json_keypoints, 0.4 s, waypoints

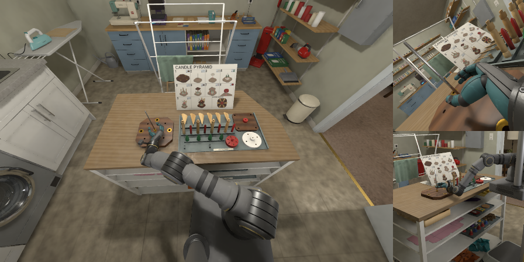R 466 481 74, 78 63 -6, 63 -78 2, 40, tips 12 13 104, 20 65 105, 5 66 105. Base. Camera 11 168 709, 58 6 -81, 11 -99 0
{"arm": {"points": [372.8, 405.7, 81.0, 446.7, 504.6, 73.4, 484.8, 457.8, 74.6], "thumb": [12.5, 12.7, 104.2], "index": [20.0, 65.4, 105.2], "middle": [4.9, 66.0, 105.4]}, "base": [0.0, 0.0, 0.000]}

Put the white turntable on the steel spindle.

{"arm": {"points": [360.1, 389.7, 108.7, 441.0, 482.4, 95.6, 475.3, 432.8, 95.4], "thumb": [12.7, 12.4, 104.1], "index": [20.0, 65.8, 105.2], "middle": [4.8, 66.1, 105.3]}}
